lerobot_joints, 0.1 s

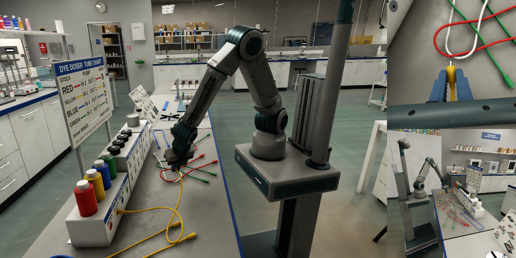R joints -34 30 -24 125 -35 29 116, 483 -5 109, 14 -45 -88, -95 -30 0, 14. Torso joints 553. Base. Camera 581 835 599, -20 -91 -35, -97 22 -3
{"j1.pos": -34.4, "j2.pos": 30.1, "j3.pos": -24.4, "j4.pos": 125.3, "j5.pos": -34.7, "j6.pos": 29.2, "j7.pos": 116.5, "grip.pos": 12, "t1.pos": 553.3, "forward.pos": 0.0, "left.pos": 0.0, "turn_left.pos": 0.0}

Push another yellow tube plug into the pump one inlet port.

{"j1.pos": -28.8, "j2.pos": 30.2, "j3.pos": -23.1, "j4.pos": 124.1, "j5.pos": -42.0, "j6.pos": 20.5, "j7.pos": 104.4, "grip.pos": 0, "t1.pos": 552.7, "forward.pos": 0.0, "left.pos": 0.0, "turn_left.pos": 0.0}
